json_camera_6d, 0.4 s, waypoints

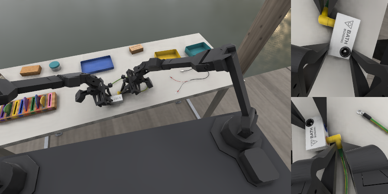R -122 -27 830, -63 57 52, -25 -79 56, 9. L -179 18 794, 34 48 81, 26 78 -57, 40. Camera 1499, 0 -61 -80
{"right": {"position": [-0.122, -0.027, 0.830], "rotation": [-0.734, -0.226, -0.640, -0.247, -0.789, 0.562], "gripper": 0.009}, "left": {"position": [-0.179, 0.018, 0.794], "rotation": [0.903, -0.405, -0.144, 0.260, 0.781, -0.568], "gripper": 0.040}}

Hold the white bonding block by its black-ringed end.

{"right": {"position": [-0.120, -0.022, 0.826], "rotation": [-0.734, -0.223, -0.642, -0.252, -0.787, 0.562], "gripper": 0.005}, "left": {"position": [-0.178, 0.018, 0.794], "rotation": [0.900, -0.413, -0.141, 0.268, 0.777, -0.569], "gripper": 0.035}}
